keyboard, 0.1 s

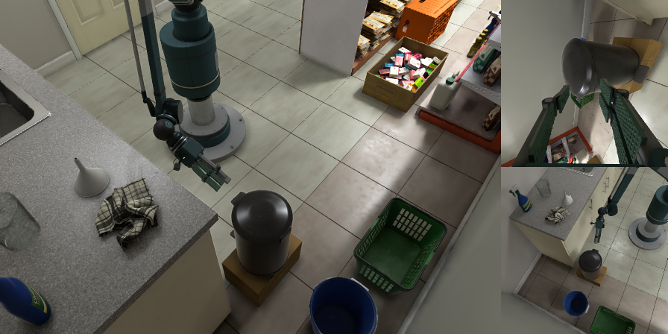R -161 1187 843, 71 58 -41, -50 82 29, 70. Camera 1837, -3 79 61, 100 3 0

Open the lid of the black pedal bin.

> d7 f12 s4
